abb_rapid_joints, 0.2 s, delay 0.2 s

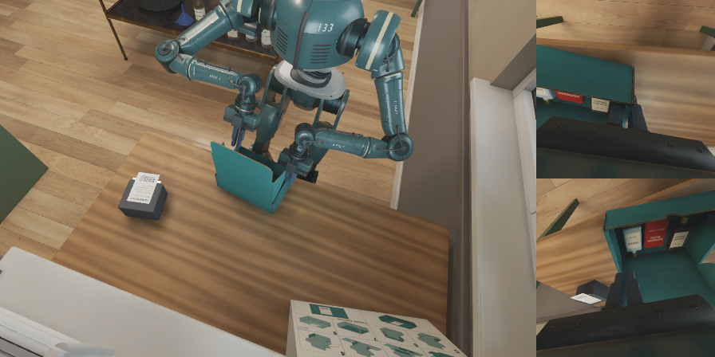R joints 67 35 -86 129 41 -96 88, 401 -94 901, 48 -1 -88, -2 100 -3, 8. L joints 38 36 -69 118 29 -89 68, 398 114 792, 35 -1 -94, 5 100 1, 9. Torso joints 395. Base. Camera 926 245 1722, -47 -19 -86, -44 90 4
T_ROB_R: MoveAbsJ [66.6,35.1,-85.6,128.8,40.6,-95.8,87.9], vmax, fine, tool0;
T_ROB_R: g_MoveTo 7.5;
T_ROB_L: MoveAbsJ [37.8,36.0,-68.9,117.7,29.2,-88.8,67.5], vmax, fine, tool0;
T_ROB_L: g_MoveTo 9.0;
Set_torso [395.3];
Set_base [0.0,0.0,0.0];

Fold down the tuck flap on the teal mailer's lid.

T_ROB_R: MoveAbsJ [78.3,31.8,-79.2,122.6,63.3,-97.1,59.4], vmax, fine, tool0;
T_ROB_R: g_MoveTo 45.5;
T_ROB_L: MoveAbsJ [37.9,36.0,-69.0,117.7,29.3,-88.9,67.2], vmax, fine, tool0;
T_ROB_L: g_MoveTo 6.1;
Set_base [0.1,-0.1,0.0];
